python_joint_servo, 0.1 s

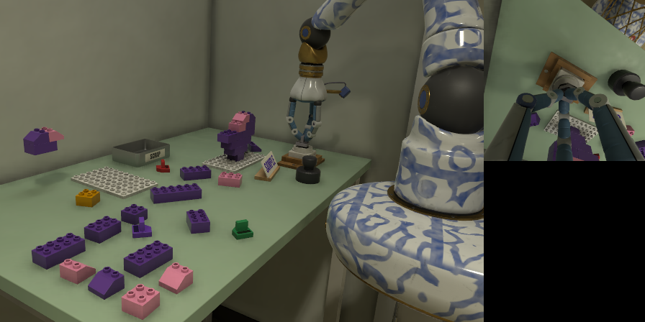R joints 71 27 34 111 -21 47 -107, 371 -290 76, 0 -1 -100, 14 99 -1, 4, tips 0 -10 145, 9 4 146, -9 4 146. Torso joints 434. Base. Camera 113 745 323, 37 -88 -30, -92 -40 5
arm.servo_j([1.233, 0.475, 0.599, 1.941, -0.369, 0.824, -1.867])
arm.gripper.move(0.004)
arm.move_thumb(0.000, -0.010, 0.145)
arm.move_index(0.009, 0.004, 0.146)
arm.move_middle(-0.009, 0.004, 0.146)
torso.move(0.434)
base.move(0.000, 0.000, 0.000)

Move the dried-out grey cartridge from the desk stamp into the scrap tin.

arm.servo_j([1.239, 0.436, 0.619, 1.937, -0.338, 0.862, -1.873])
arm.gripper.move(0.013)
arm.move_thumb(0.000, 0.006, 0.135)
arm.move_index(-0.017, -0.008, 0.127)
arm.move_middle(0.017, -0.008, 0.127)
